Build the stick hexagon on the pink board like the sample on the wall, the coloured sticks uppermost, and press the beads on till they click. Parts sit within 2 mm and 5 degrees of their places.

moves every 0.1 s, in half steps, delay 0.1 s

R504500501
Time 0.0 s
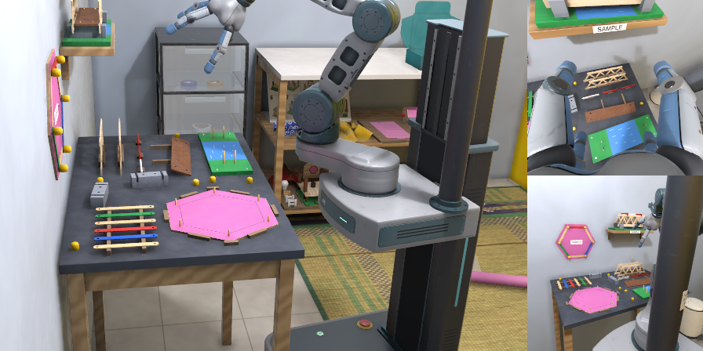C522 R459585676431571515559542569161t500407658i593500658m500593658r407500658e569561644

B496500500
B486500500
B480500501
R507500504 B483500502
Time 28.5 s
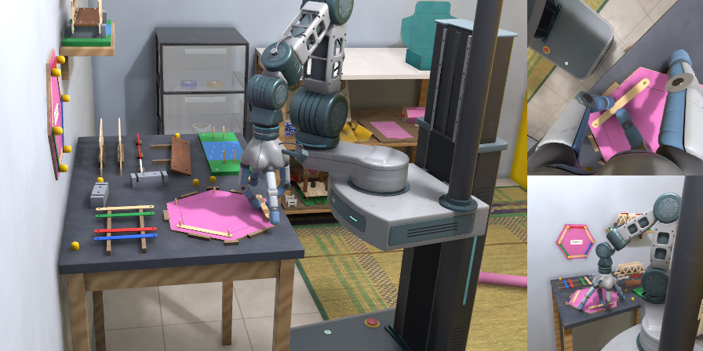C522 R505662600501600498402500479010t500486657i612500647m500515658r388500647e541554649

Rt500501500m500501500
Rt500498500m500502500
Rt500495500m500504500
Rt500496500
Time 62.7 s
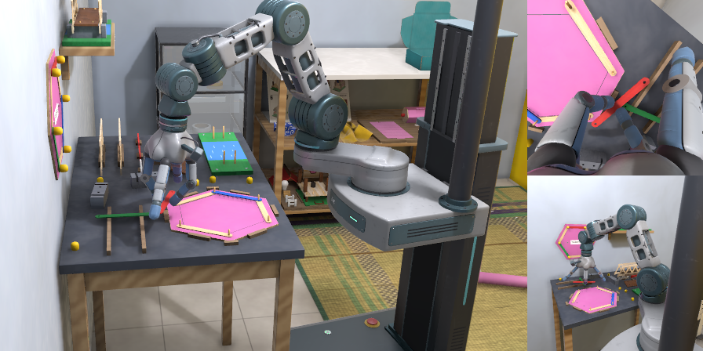C522 R451654585492600497401492508010t500485657i616500645m500514658r389500648e513562626

R512506514504480493500
R511506512504480495500
R511508512502482494500e483514501
R513510512502482494500
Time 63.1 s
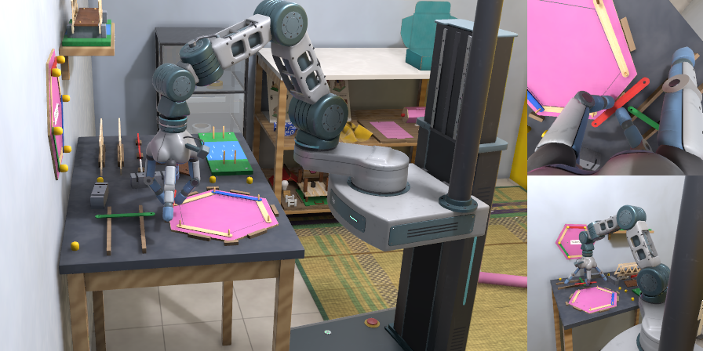C522 R453655587497600499400497493010t500485657i616500645m500514658r389500648e512562626

R513512512501484496500
R512516510500488500500
R510516509500494500500
R508516509
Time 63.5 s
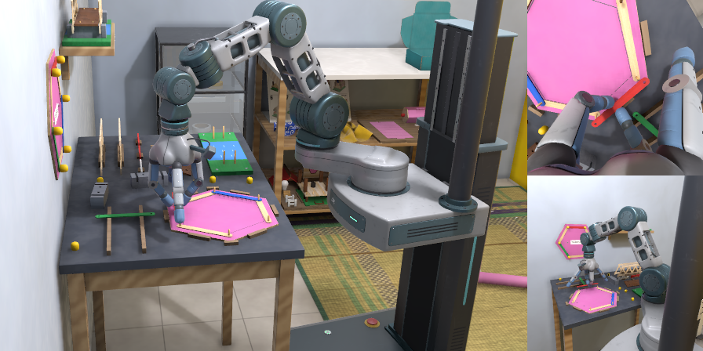C522 R456657589500600500402500481010t500485657i616500645m500514658r389500648e512563628

hold
hold
hold
R502502501
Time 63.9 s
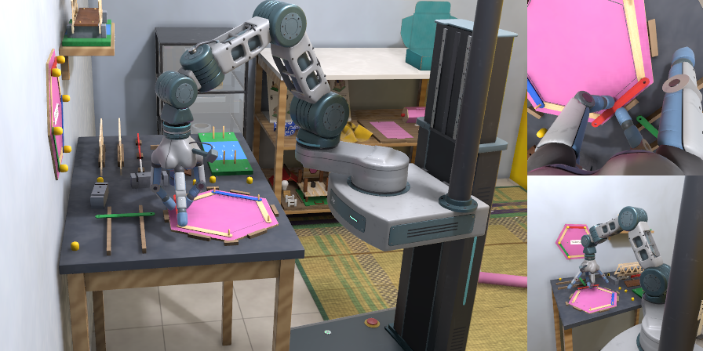C522 R456659590500600500402500481010t500485657i616500645m500514658r389500648e512563628

hold
Rt500503499m500494497
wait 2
R504496501
R504492501499498502500
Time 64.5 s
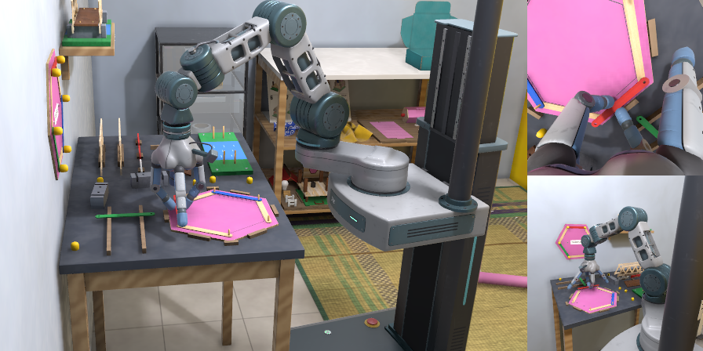C522 R456660590500600500402500481010t500485658i616500645m500514657r389500648e512563628

hold
R502498501
hold
hold
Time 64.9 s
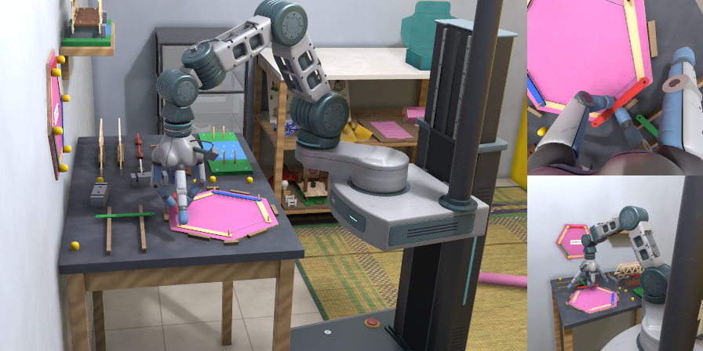C522 R456658590500600500402500480010t500485658i616500645m500514657r389500648e513563629

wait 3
R502504501498500499500
R499506502496498499500
R499508502496498499500
R502508501
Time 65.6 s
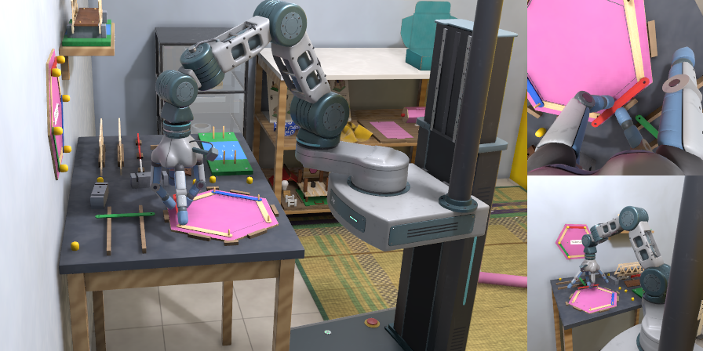C522 R456659591500600498402500479010t500485658i616500645m500514657r389500648e512563629

R502508501
R502506501
R502506501
R502508501
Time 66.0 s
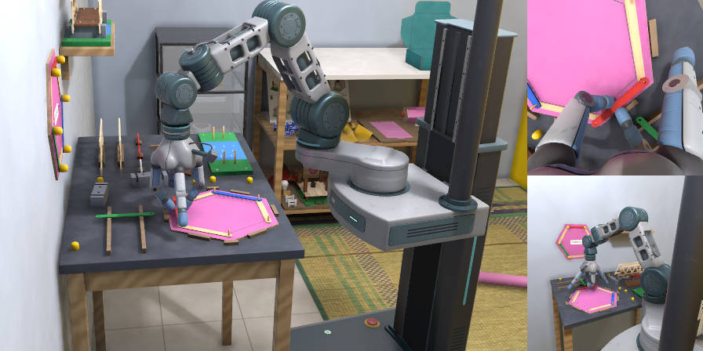C522 R456660590500600498402500479010t500485658i616500645m500514657r389500648e512563629

R502508501
R504508501
hold
hold
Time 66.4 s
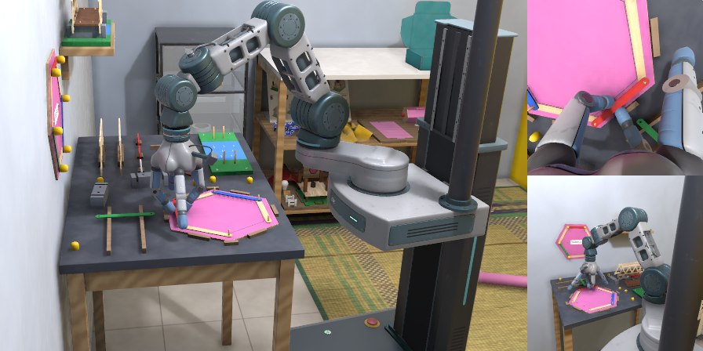C522 R456662590500600498402500479010t500485658i616500645m500514657r389500648e511564629

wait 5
Rt500501500m500497499
Rt500499500m500499500
Rt500498500m500502500
Rt500496500m500504500
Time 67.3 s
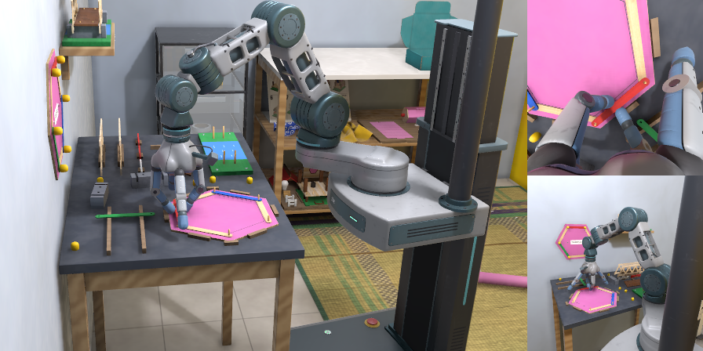C522 R456662590500600498402500479011t500484658i616500645m500514658r389500648e511564629

hold
Rt500498500m500503500r499500499
Ri504500497m500502500r493500495
Ri506500495r491500493
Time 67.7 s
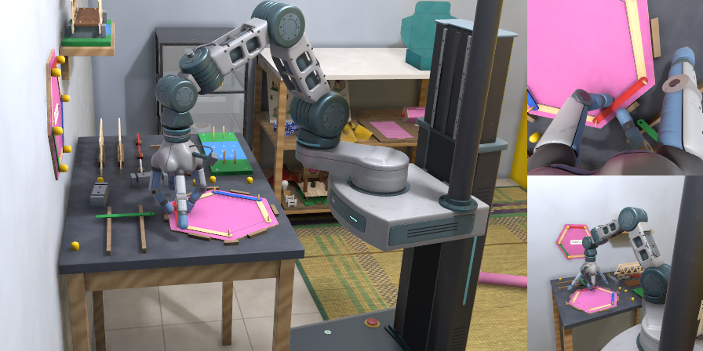C522 R456662590500600498402500479018t500481658i616500645m500518658r389500648e511564629

Ri506500495r491500494
Ri505500496r493500494
Rr495500496
hold
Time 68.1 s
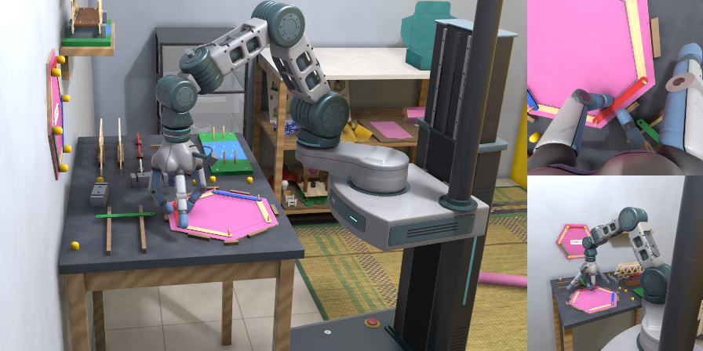C522 R456662590500600498402500479019t500481658i622500640m500519658r379500641e511564629

Ri501500499
R502498501r499500499
R498484499
R494470498500502500500
R492468498500510500500
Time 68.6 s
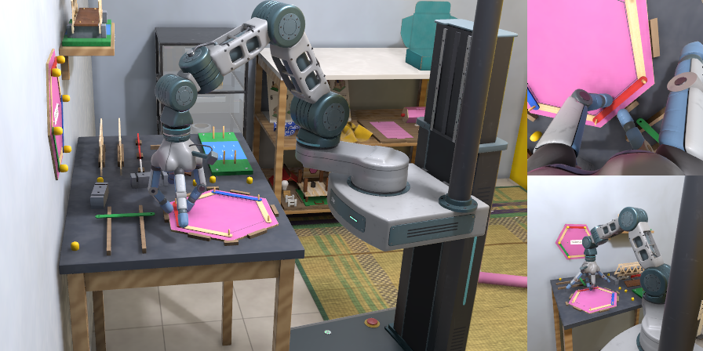C522 R456660590501600498402500479019t500481658i624500639m500519658r376500639e511563629

R490472497499520502500
R490480499499526502500
R490484499499528504500
R489488496499528504500
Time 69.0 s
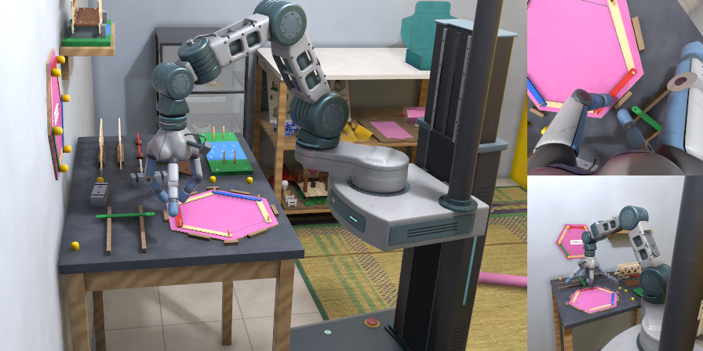C522 R453654590499600497400499491019t500481658i624500639m500519658r376500638e512562629

R489490496498528506500
R489492496496528505500
R490492497496528505500
R489494496497530503500
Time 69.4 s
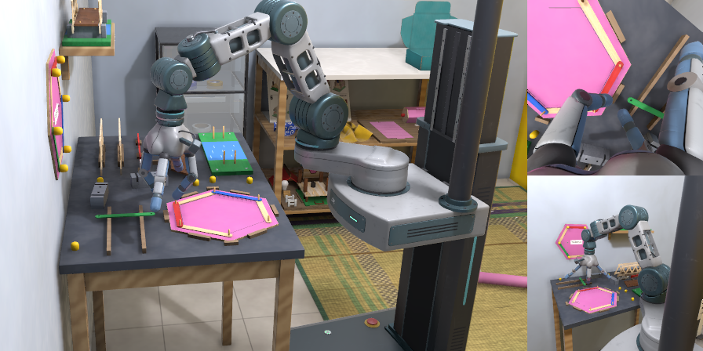C522 R451652589496600496401496511019t500481658i624500639m500519658r376500638e512562629

R489496496497530503500
R486496498497532503500
R486496498496534505500
R485498495497536503500
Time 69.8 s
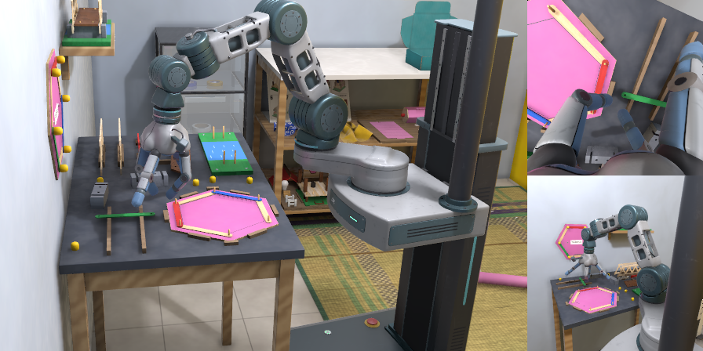C522 R447651588493600496406494533019t500481658i624500639m500519658r376500638e512562628

R485500495496536501500
R485500495496534501500
R487500496498532499500
R487500496499532497500
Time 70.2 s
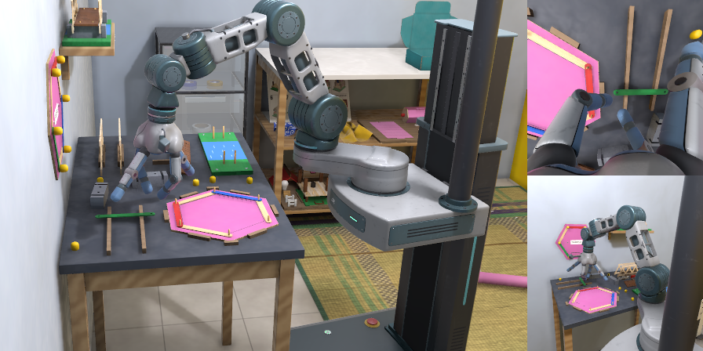C522 R444650587490599495418495556019t500481658i624500639m500519658r376500638e511562627

R485502495499532497500
R486502498499530497500e471520487
R487502496499528496500
R486502498499528496500
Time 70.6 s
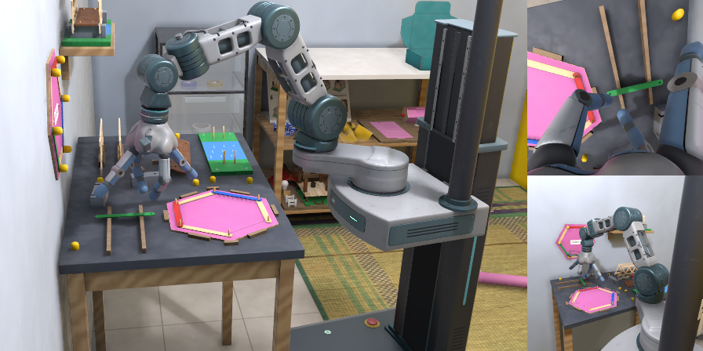C522 R440650586491600496433497574019t500481658i624500639m500519658r376500638e508564624

R487504496499528496500
R489504496499526496500
R489504496500524494500
R489504496502524494500
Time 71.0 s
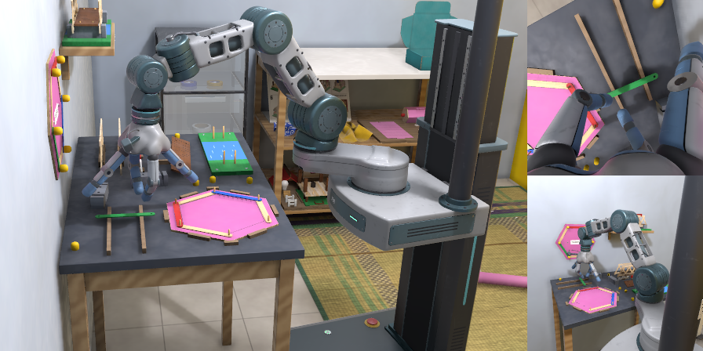C522 R437651585495600497449499586019t500481658i624500639m500519658r376500638e504567622

R487506496501524496500
R488506498501522496500
R488506498501520496500
R490508497501520498500
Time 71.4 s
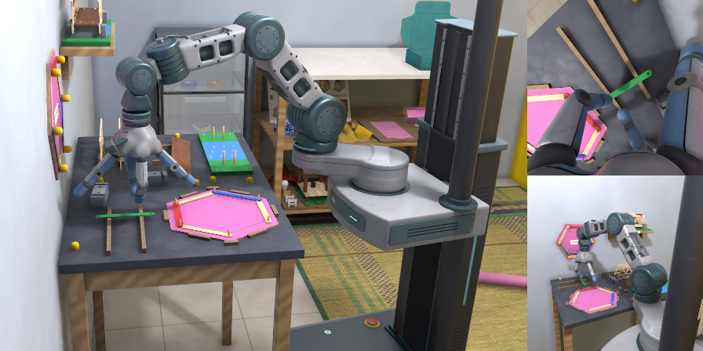C522 R434652585498600499464500593019t500481658i624500639m500519658r376500638e499569619

R490510497501518498500
R490512497501516498500
R490514497500512500500
R492516498500508500500
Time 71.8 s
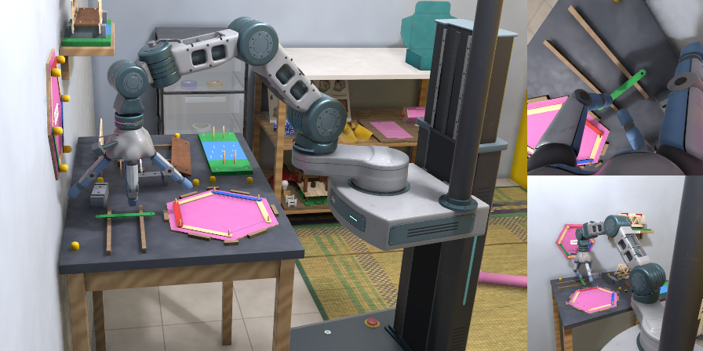C522 R431654584500600500477500597019t500481658i624500639m500519658r376500638e496572617

R494518498
hold
hold
hold
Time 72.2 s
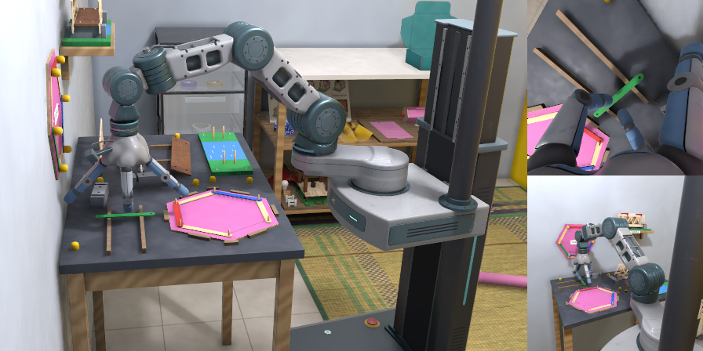C522 R430657583501600500480500598019t500481658i624500639m500519658r376500638e494574615

hold
hold
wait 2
R503506499
R503510497501500503500
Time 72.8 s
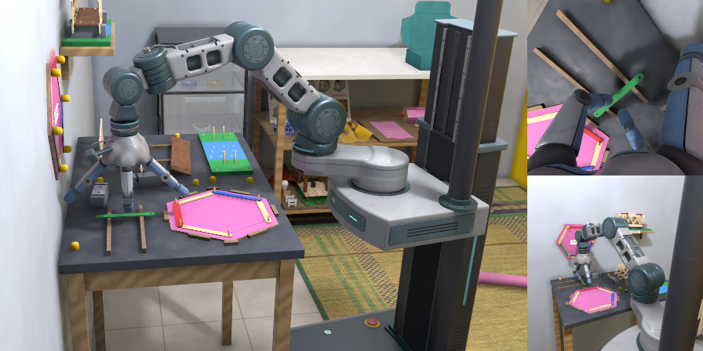C522 R430656583500600500480500598019t500481658i624500639m500519658r376500638e494574615

R506518495
R505522497
R504524499
R502520501
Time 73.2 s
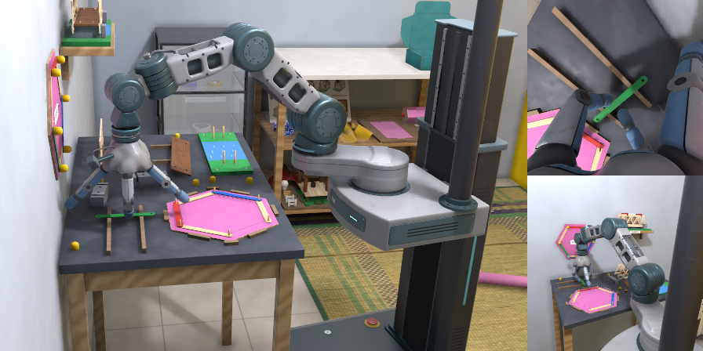C522 R430660582500600500480500598019t500481658i624500639m500519658r376500638e494574614

R504514501
R502508501
R502504501
hold
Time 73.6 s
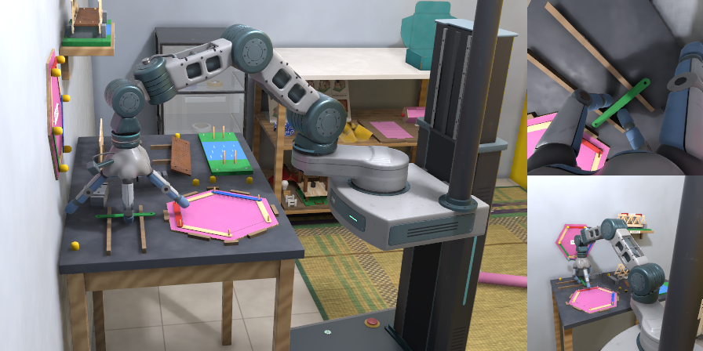C522 R430663582500600500480500598019t500481658i624500639m500519658r376500638e494575614

hold
Rt500506500m500495500
hold
R504500501t500502499m500498499
Rt500503498i498500501m500494497r502500502
Ri496500503r504500503
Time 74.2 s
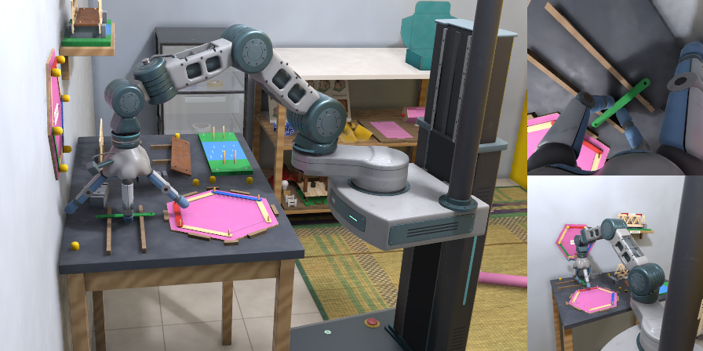C522 R430663582500600500480500598012t500485658i624500639m500516658r376500638e494575614

Ri495500504m500495498r505500504
Rt500503499i494500505r505500504
Rr507500505
R506494502i495500504
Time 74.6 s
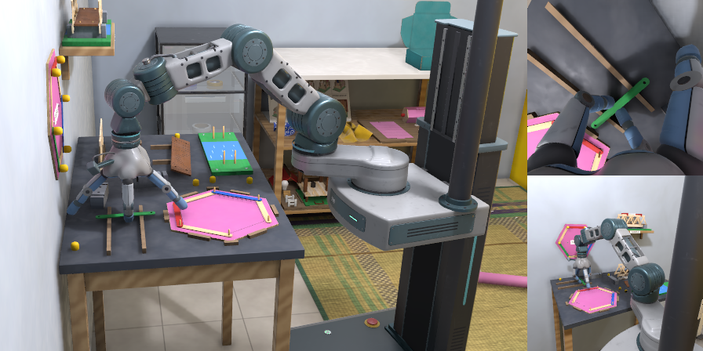C522 R430663582500600500480500598010t500485657i619500642m500514657r381500642e494575614

R508482502i495500504r506500504
R516464501499498504500
R528450498498496508500
R542448499495492515500
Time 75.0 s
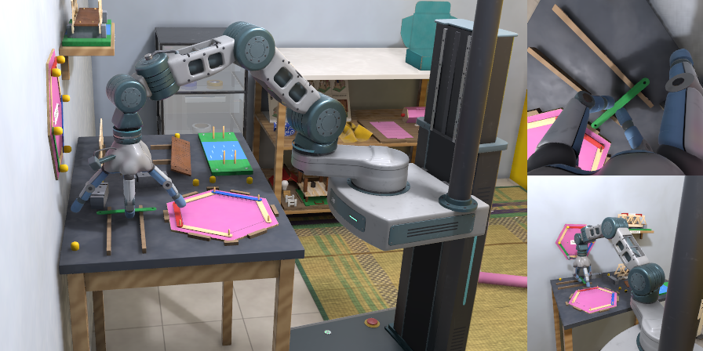C522 R431659582499600500480500598010t500485657i613500647m500515657r387500647e496573615

R553458498493490523500
R559470499489490528500
R563480499489488530500
R571488499491486529500
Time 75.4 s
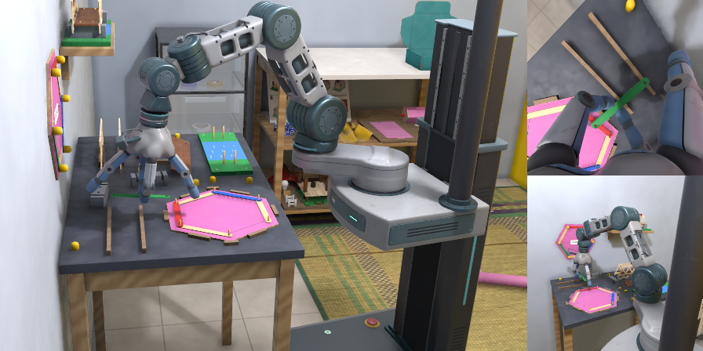C522 R440650582484598494474501596010t500485657i612500648m500515657r388500647e511562622

R587492498494482525500
R598496495497480516500e562484544
R602500494503478505500
R604502495508476496500
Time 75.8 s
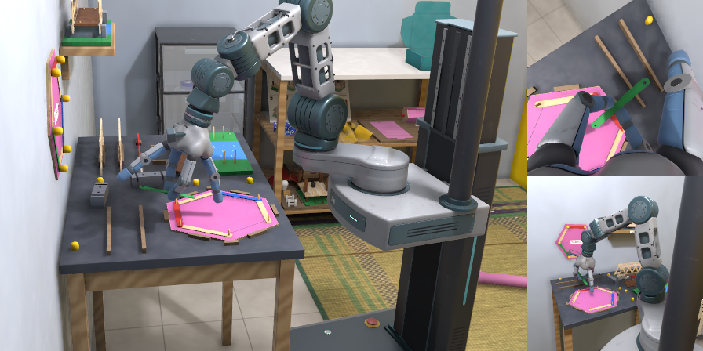C522 R457648580467593487462500592010t500485657i612500648m500515657r388500647e528555633

R605502491509474492500
R599504491510476487500
R584508493513480479500
R569512492517484472500
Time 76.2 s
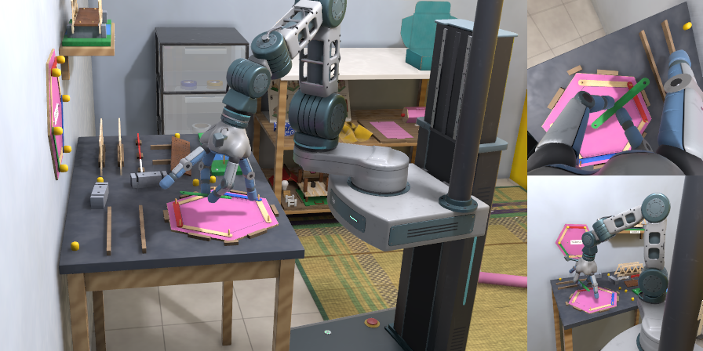C522 R477648579473595486447497584010t500486657i612500648m500515657r388500647e536554640

R559514493517488472500
R552518495517490474500
R550526495513490477500
R544534495509492484500
